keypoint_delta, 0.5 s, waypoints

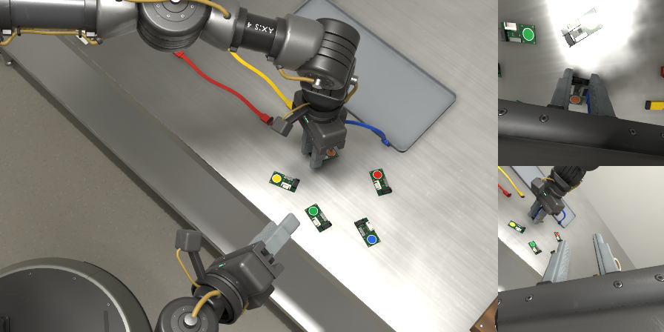R 46 909 341, 57 30 76, 53 -85 -6, 34. L 117 1149 571, -5 98 -20, -39 17 91, 24. Camera 1980, 0 90 43, 100 0 0

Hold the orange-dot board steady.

R500500500 L493503491522500517490508528
